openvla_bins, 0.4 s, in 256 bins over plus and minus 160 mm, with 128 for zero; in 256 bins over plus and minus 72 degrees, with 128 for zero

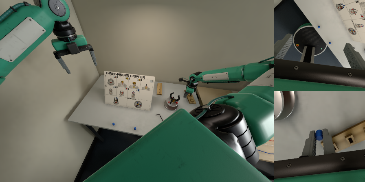R 433 41 820, -1 67 74, 42 -67 61, 15. L -258 -116 431, 0 68 73, 82 -41 39, 110. Base. Camera 706, 0 -68 -73

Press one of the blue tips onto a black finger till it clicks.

91 105 71 127 133 133 1 128 128 128 128 128 128 255 128 128 128
